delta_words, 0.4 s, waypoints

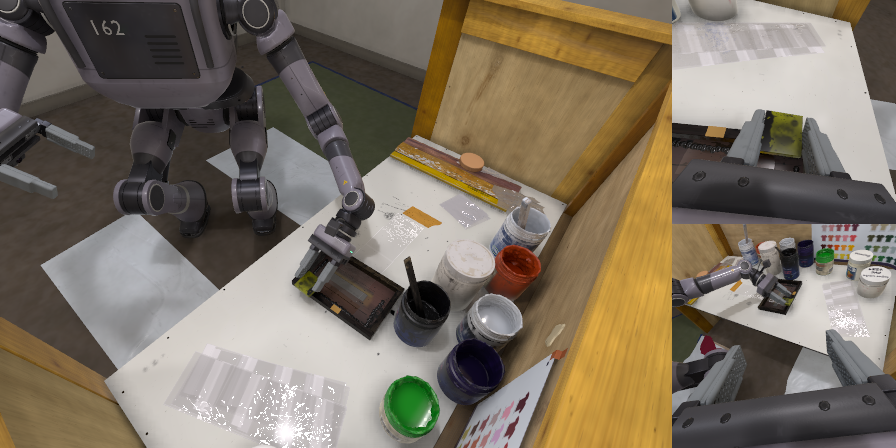R -456 376 442, 86 51 -10, -13 3 -99, 94. L -42 651 393, -53 57 -63, -76 1 65, 45. Camera 709, 2 75 66, 100 -3 0

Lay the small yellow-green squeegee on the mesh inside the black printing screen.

R right 0 L right 82 down 10 away 11 ccw 2 close 13
